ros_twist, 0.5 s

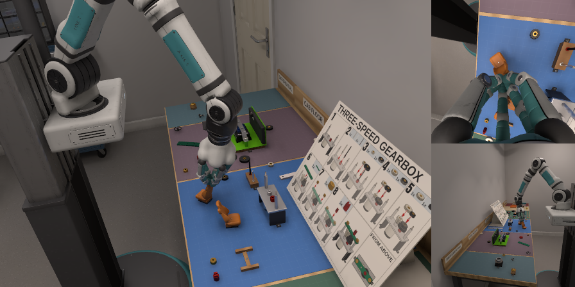R 390 -217 92, -19 20 -96, 67 -69 -27, 4, tips 0 -11 148, 10 -4 145, 6 7 152, -6 6 151, -11 -4 145. Base. Camera 313 -1048 709, 10 85 -52, 98 -18 -11

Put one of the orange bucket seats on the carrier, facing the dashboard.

twist: {linear: {x: -0.001, y: 0.000, z: 0.000}, angular: {x: 0.00, y: 0.00, z: 0.00}}
gripper: {position: 0.000}
thumb: {thumb_x: 0.000, thumb_y: 0.000, thumb_z: 0.000}
index: {index_x: -0.011, index_y: 0.004, index_z: 0.005}
middle: {middle_x: 0.000, middle_y: 0.000, middle_z: 0.000}
ring: {ring_x: 0.000, ring_y: 0.000, ring_z: 0.000}
little: {little_x: 0.011, little_y: 0.004, little_z: 0.004}
cmd_vel: {linear: {x: 0.000, y: 0.000}, angular: {z: 0.000}}
